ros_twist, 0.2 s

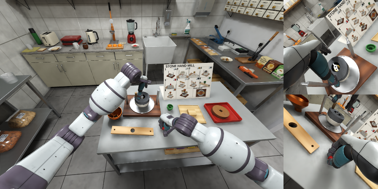R 494 -147 20, -1 0 -100, 96 29 -1, 8, tips 21 44 153, 34 72 154, 9 72 155. L 702 4 169, 0 0 -100, -95 30 0, 119, tips 22 12 152, 33 -126 155, 9 -129 155. Base. Head 1 44. Camera 130 1 687, 72 1 -69, 1 -100 0

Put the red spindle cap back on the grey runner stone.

right_twist: {linear: {x: 0.000, y: 0.000, z: 0.000}, angular: {x: 0.00, y: 0.00, z: 0.00}}
right_gripper: {position: 0.000}
right_thumb: {thumb_x: 0.000, thumb_y: 0.000, thumb_z: 0.000}
right_index: {index_x: 0.000, index_y: 0.000, index_z: 0.000}
right_middle: {middle_x: 0.000, middle_y: 0.000, middle_z: 0.000}
left_twist: {linear: {x: -0.111, y: 0.021, z: 0.153}, angular: {x: 0.04, y: -0.02, z: 0.09}}
left_gripper: {position: 0.114}
left_thumb: {thumb_x: 0.000, thumb_y: -0.033, thumb_z: 0.004}
left_index: {index_x: 0.004, index_y: 0.011, index_z: 0.001}
left_middle: {middle_x: 0.000, middle_y: 0.000, middle_z: 0.000}
cmd_vel: {linear: {x: 0.000, y: 0.000}, angular: {z: 0.00}}
head: {pan: 0.00, tilt: 0.00}
